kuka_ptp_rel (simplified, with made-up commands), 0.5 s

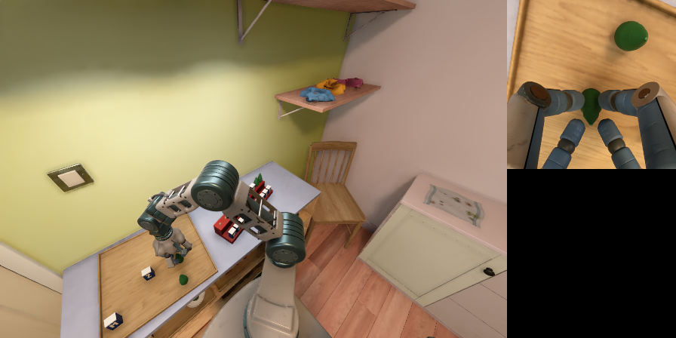R joints 56 -97 37 96 0 46 -20, 466 143 864, 0 0 -100, 47 88 0, 29, tips 0 -24 157, 24 0 157, 0 24 158, -24 0 157. Torso joints 597. Base. Camera 6 108 1582, 61 -50 -62, -64 -77 0

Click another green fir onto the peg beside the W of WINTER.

PTP_REL {A1 -0.04, A2 0.04, A3 0.84, A4 0.28, A5 0.00, A6 -1.13, A7 0.00}
GRIP(27.1)
SET_thumb({thumb_x 0.0, thumb_y 1.2, thumb_z 0.0})
SET_index({index_x -1.7, index_y 0.0, index_z 0.0})
SET_middle({middle_x 0.0, middle_y -2.2, middle_z 0.5})
SET_ring({ring_x 1.8, ring_y 0.0, ring_z 0.0})
